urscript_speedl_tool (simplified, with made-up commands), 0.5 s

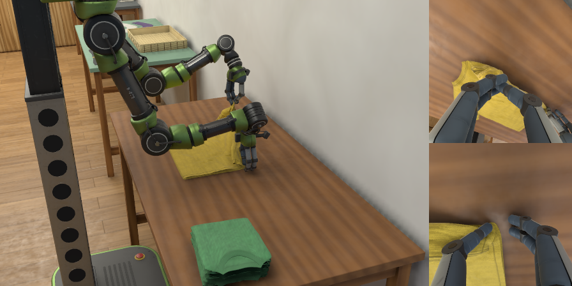R 100 857 1600, 0 100 0, 30 0 -95, 27, tips 0 -23 146, 12 21 147, -12 21 146. L 68 731 1936, -8 100 -5, 71 2 -70, 0, tips 0 -1 143, 12 3 143, -12 -5 147. Base. Camera 876, -1 43 90, 100 3 0

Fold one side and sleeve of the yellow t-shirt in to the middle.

right: speedl(in_tool([0.000, 0.000, 0.000, 0.00, 0.00, 0.00]), a=5)
right: rq_move(199)
right: set_thumb([0.000, 0.000, 0.000])
right: set_index([0.000, 0.000, 0.000])
right: set_middle([0.000, 0.000, 0.000])
left: speedl(in_tool([0.053, 0.038, 0.012, 0.07, -0.08, 0.09]), a=5)
left: rq_move(255)
left: set_thumb([0.000, 0.000, 0.000])
left: set_index([0.000, 0.000, 0.000])
left: set_middle([0.000, 0.000, 0.000])
set_base([0.000, 0.000, 0.000])
